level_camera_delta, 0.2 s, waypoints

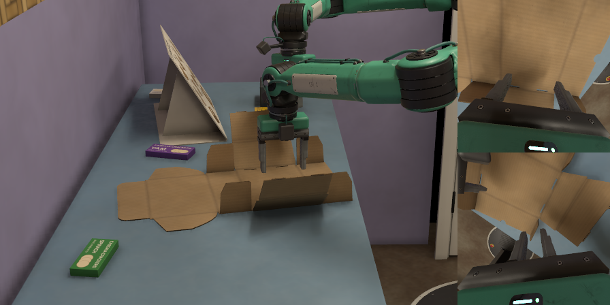R 143 552 1763, -1 99 -14, -68 10 72, 25. L 103 647 1579, 0 100 1, 99 0 15, 83. Base. Camera 727, -1 36 93, 100 4 0

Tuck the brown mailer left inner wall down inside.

R535510513504552493505 L500536500501501501500 B499500501
